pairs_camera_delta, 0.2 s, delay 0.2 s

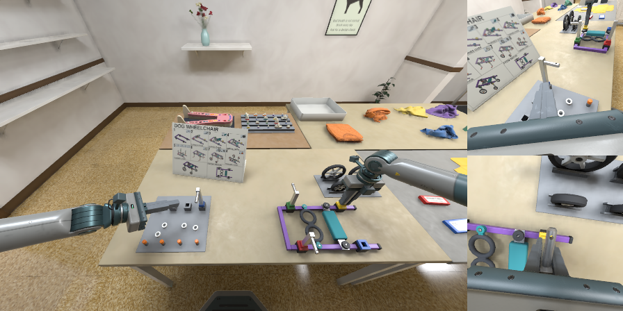R 510 212 714, 1 73 68, 100 -1 0, 15. L -234 194 627, 72 4 69, 56 56 -61, 0. Base. Head 0 43. Camera 710, 0 -73 -68

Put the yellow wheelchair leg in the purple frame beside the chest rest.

R: position x=+0 y=+2 z=+2 rotation rx=-0.1 ry=-0.4 rz=+0.4 grip=+21 | L: position x=+0 y=+0 z=+0 rotation rx=+0.0 ry=+0.0 rz=+0.1 | base forward=+0 left=+0 turn_left=+0.0
